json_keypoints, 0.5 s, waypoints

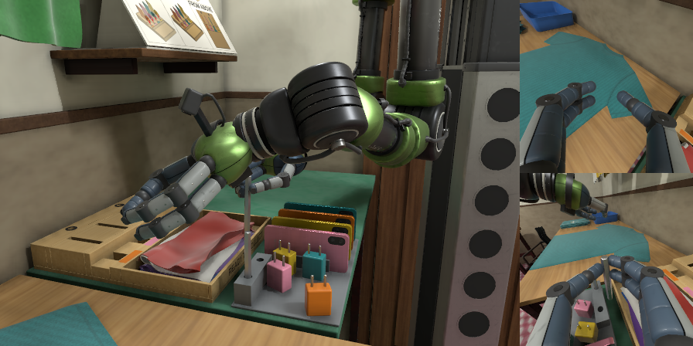R 337 278 164, 42 89 -19, 90 -43 0, 5, tips 0 -12 145, 12 10 146, -12 11 147. L 427 517 200, 73 47 -50, 54 -84 0, 30, tips 0 24 146, 12 -23 147, -12 -23 147. Base. Camera 251 914 350, 10 -96 -25, -99 -11 -1
{"right": {"points": [286.7, 172.0, 186.6, 325.9, 283.8, 164.0, 348.5, 273.1, 164.0], "thumb": [0.0, -11.9, 145.0], "index": [11.5, 9.7, 146.1], "middle": [-11.5, 10.8, 146.6]}, "left": {"points": [339.4, 461.3, 260.0, 440.6, 496.2, 200.3, 413.8, 538.2, 200.1], "thumb": [0.0, 23.9, 145.6], "index": [11.5, -23.0, 146.6], "middle": [-11.5, -22.9, 146.7]}, "base": [0.0, 0.0, 0.000]}

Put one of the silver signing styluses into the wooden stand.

{"right": {"points": [441.2, 162.4, 206.7, 528.4, 241.0, 179.9, 540.4, 225.1, 179.9], "thumb": [0.0, -3.1, 142.0], "index": [11.5, 2.9, 143.3], "middle": [-11.5, 3.0, 143.7]}, "left": {"points": [339.6, 461.5, 259.7, 440.8, 496.4, 200.1, 413.9, 538.5, 199.9], "thumb": [0.0, 23.2, 145.6], "index": [11.5, -22.4, 146.5], "middle": [-11.5, -22.4, 146.6]}, "base": [0.0, -0.1, 0.000]}
